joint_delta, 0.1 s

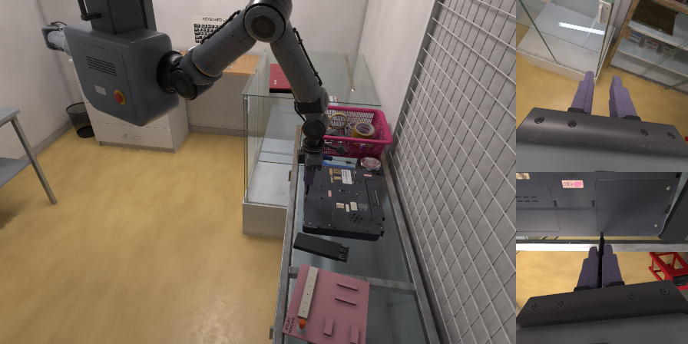R joints 7 134 -67 121 -24 16 -25, 162 -613 1077, 0 0 -100, -82 -57 0, 9. L joints 60 83 -64 123 -43 9 -105, 478 259 1164, 43 -61 -67, -82 -57 0, 26. Torso joints 545. Base. Camera -663 -917 1758, 68 42 -60, 53 -84 2

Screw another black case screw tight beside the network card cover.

R545483493497456492760492 B500500500
